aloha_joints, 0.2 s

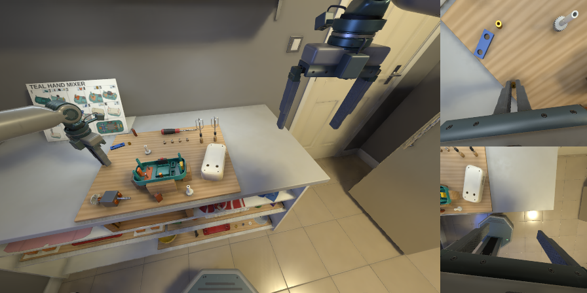R joints 126 47 -92 118 -57 100 -107, 452 -223 1194, 0 0 -100, 0 -100 0, 128. L joints 103 68 -114 93 94 -78 3, 574 524 894, 0 -1 -100, -35 -94 0, 12. Torso joints 677. Base. Camera 138 2 1407, 73 0 -69, 0 -100 0
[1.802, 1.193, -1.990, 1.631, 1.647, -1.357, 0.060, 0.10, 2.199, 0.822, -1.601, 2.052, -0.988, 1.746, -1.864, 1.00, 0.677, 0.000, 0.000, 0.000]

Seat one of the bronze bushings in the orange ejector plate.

[1.877, 1.200, -1.983, 1.697, 1.666, -1.428, 0.114, 0.00, 2.201, 0.822, -1.600, 2.052, -0.986, 1.747, -1.864, 1.00, 0.677, 0.000, 0.000, 0.000]
